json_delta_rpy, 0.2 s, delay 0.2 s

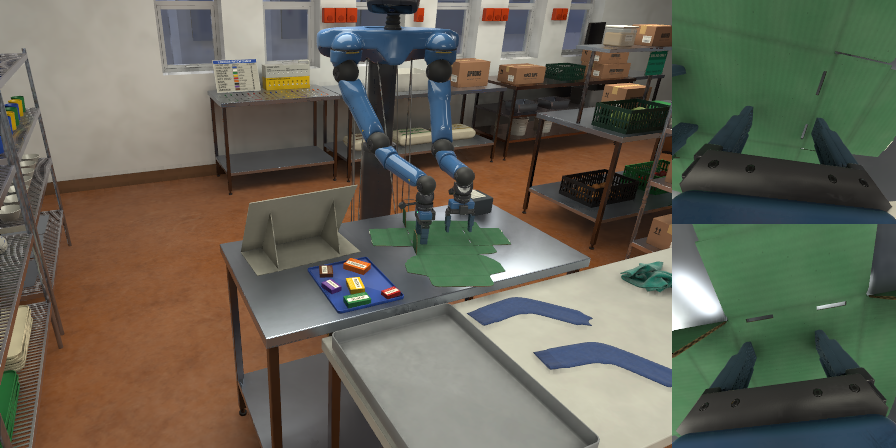R 580 20 15, 0 0 -100, -99 10 0, 83. L 585 174 43, 5 -1 -100, 11 99 0, 83. Base. Camera 2341 -631 927, -89 15 -42, 16 99 2

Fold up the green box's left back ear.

{"left": {"position": {"x": 23.9, "y": 34.5, "z": 2.0}, "rotation": {"roll": -0.6, "pitch": -3.7, "yaw": 0.0}, "grip": 0.15}}
